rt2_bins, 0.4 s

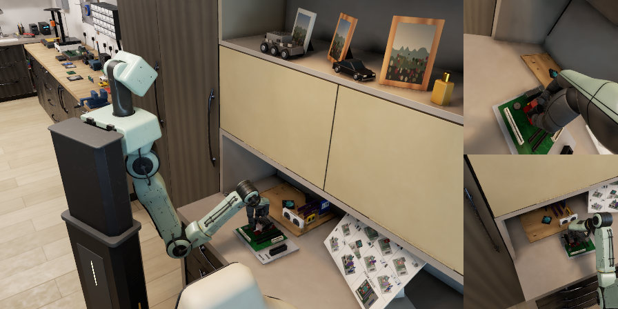R 488 -221 87, 0 0 -100, 100 7 0, 14, tips 19 32 148, 21 77 150, 8 54 84, -13 51 75. Base. Camera -702 -895 1148, 73 49 -47, 56 -83 1

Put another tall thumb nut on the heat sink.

0 128 128 130 128 128 128 224 129 128 128 127 131 128 127 126 133 128 126 131 128 128 128
